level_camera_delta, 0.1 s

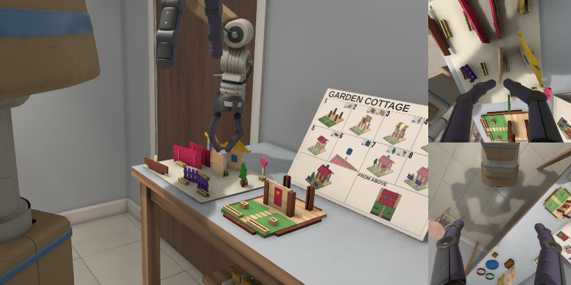R -21 32 494, 0 100 0, 34 0 94, 126, tips 0 -74 146, 0 74 147. L 34 331 1111, -11 99 -5, 91 12 40, 12, tips 0 15 146, 0 -14 147. Base. Camera 417, 1 28 96, 100 -3 0

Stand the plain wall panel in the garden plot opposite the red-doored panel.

R500500500 L493501513500502501501t500500500i500500500 B500500500
